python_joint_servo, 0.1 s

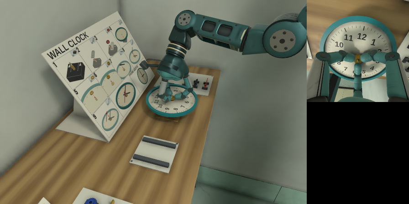R joints -41 32 62 40 -90 96, 397 369 911, 0 0 -100, 60 -80 0, 15, tips 0 -16 136, 14 8 136, -14 8 136. Torso joints 793. Base. Camera -207 576 1354, 79 -19 -58, -24 -97 -2
arm.servo_j([-0.716, 0.566, 1.075, 0.695, -1.578, 1.677])
arm.gripper.move(0.015)
arm.move_thumb(0.000, -0.016, 0.136)
arm.move_index(0.014, 0.008, 0.136)
arm.move_middle(-0.014, 0.008, 0.136)
torso.move(0.793)
base.move(0.000, 0.000, 0.000)

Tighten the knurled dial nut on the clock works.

arm.servo_j([-0.742, 0.444, 1.285, 0.571, -1.324, 2.164])
arm.gripper.move(0.000)
arm.move_thumb(0.000, -0.013, 0.135)
arm.move_index(0.009, 0.005, 0.133)
arm.move_middle(-0.009, 0.005, 0.134)
